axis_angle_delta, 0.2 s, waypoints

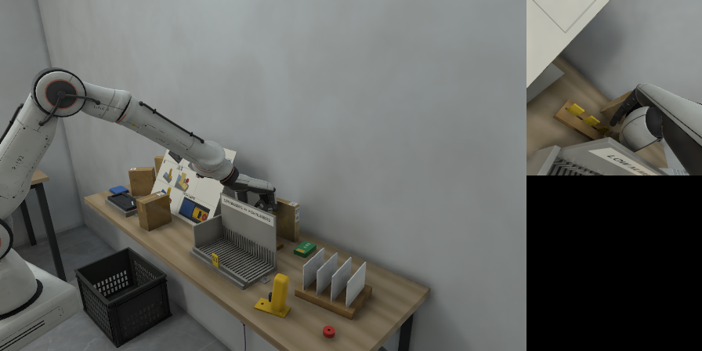R 693 -323 67, -2 -25 -97, 94 -34 6, 3, tips 21 49 176, 22 84 178, 9 62 106, -14 57 94, -30 55 84. Base. Camera -225 -934 643, 79 51 -35, 54 -84 -3

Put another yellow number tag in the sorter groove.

position: 0.0 -0.1 -1.4; rotation: 0.03 -0.17 -0.98 1.4; thumb: 0.0 0.0 0.0; index: 0.0 0.1 0.0; middle: 0.0 0.0 0.0; ring: 0.0 0.0 0.0; little: 0.0 0.0 0.0
